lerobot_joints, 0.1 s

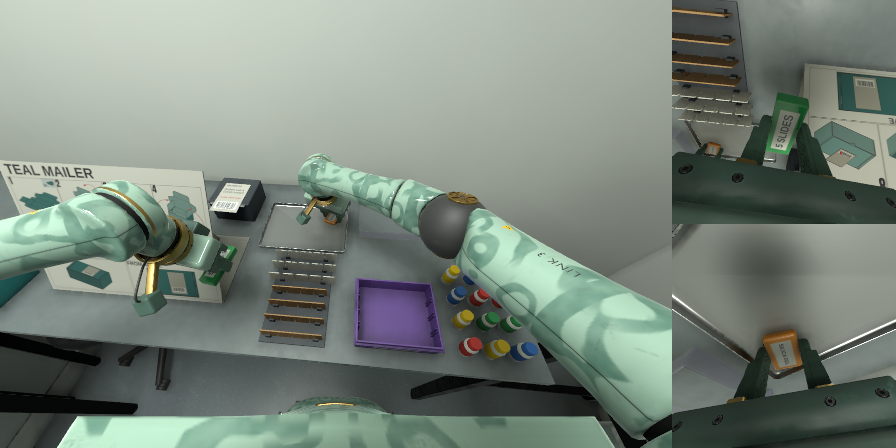R joints 76 -9 -88 42 81 -90 109, 599 9 19, 28 -14 -95, 44 90 0, 35. L joints 68 66 -71 142 95 -104 93, 367 235 134, 29 -6 -95, 22 97 0, 31. Torso joints 359. Base. Head 0 50. Camera 135 0 531, 64 0 -77, 0 -100 0
{"right_j1.pos": 76.5, "right_j2.pos": -8.7, "right_j3.pos": -88.0, "right_j4.pos": 41.9, "right_j5.pos": 81.4, "right_j6.pos": -90.4, "right_j7.pos": 108.9, "right_grip.pos": 32, "left_j1.pos": 68.0, "left_j2.pos": 65.8, "left_j3.pos": -70.8, "left_j4.pos": 141.6, "left_j5.pos": 95.5, "left_j6.pos": -104.2, "left_j7.pos": 93.1, "left_grip.pos": 29, "t1.pos": 359.2, "forward.pos": 0.0, "left.pos": 0.0, "turn_left.pos": 0.0, "pan.pos": 0.0, "tilt.pos": 49.9}

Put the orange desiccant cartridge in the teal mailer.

{"right_j1.pos": 78.2, "right_j2.pos": -3.8, "right_j3.pos": -87.0, "right_j4.pos": 53.4, "right_j5.pos": 84.3, "right_j6.pos": -97.2, "right_j7.pos": 115.7, "right_grip.pos": 29, "left_j1.pos": 72.7, "left_j2.pos": 64.8, "left_j3.pos": -70.0, "left_j4.pos": 142.2, "left_j5.pos": 102.0, "left_j6.pos": -107.9, "left_j7.pos": 96.0, "left_grip.pos": 25, "t1.pos": 359.1, "forward.pos": -0.1, "left.pos": 0.0, "turn_left.pos": 0.0, "pan.pos": 0.0, "tilt.pos": 49.9}
